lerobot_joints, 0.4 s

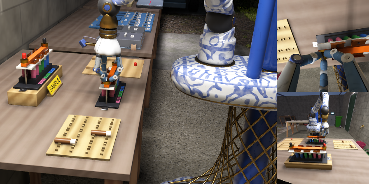R joints -65 41 -48 106 38 50 127, 457 220 108, 1 0 -100, -62 -78 -1, 12, tips 0 -12 144, 14 3 145, -12 10 145. Torso joints 592. Base. Camera 264 1389 557, 6 -92 -39, -99 -9 5
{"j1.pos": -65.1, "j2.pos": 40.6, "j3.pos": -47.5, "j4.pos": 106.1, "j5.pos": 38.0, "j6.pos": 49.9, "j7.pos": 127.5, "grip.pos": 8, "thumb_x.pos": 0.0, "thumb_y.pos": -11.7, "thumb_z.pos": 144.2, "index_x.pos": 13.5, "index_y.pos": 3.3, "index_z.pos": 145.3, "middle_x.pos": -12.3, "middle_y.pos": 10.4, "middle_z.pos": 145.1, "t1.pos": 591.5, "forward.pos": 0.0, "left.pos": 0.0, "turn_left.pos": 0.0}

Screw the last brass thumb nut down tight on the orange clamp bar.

{"j1.pos": -70.4, "j2.pos": 45.6, "j3.pos": -56.1, "j4.pos": 106.0, "j5.pos": 45.9, "j6.pos": 54.0, "j7.pos": 164.3, "grip.pos": 0, "thumb_x.pos": 0.0, "thumb_y.pos": -7.2, "thumb_z.pos": 142.6, "index_x.pos": 0.4, "index_y.pos": 0.5, "index_z.pos": 139.2, "middle_x.pos": -3.7, "middle_y.pos": 2.3, "middle_z.pos": 139.7, "t1.pos": 591.3, "forward.pos": 0.0, "left.pos": 0.2, "turn_left.pos": 0.0}
